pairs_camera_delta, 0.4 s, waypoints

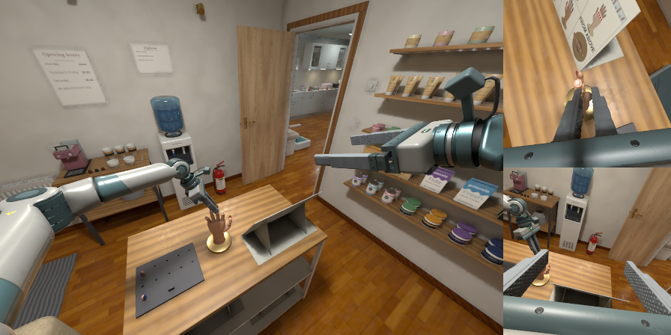R 211 -44 402, -46 -6 89, 83 -38 40, 128. L -166 189 769, 42 72 55, 31 46 -83, 16. Base. Camera 840, 0 -86 -52

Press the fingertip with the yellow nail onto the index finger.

R: position x=+1 y=+0 z=+0 rotation rx=+0.1 ry=+0.0 rz=+0.0 | L: position x=+5 y=-6 z=+17 rotation rx=+0.0 ry=-4.0 rz=-2.8 grip=-16 | base forward=+0 left=+0 turn_left=+0.0
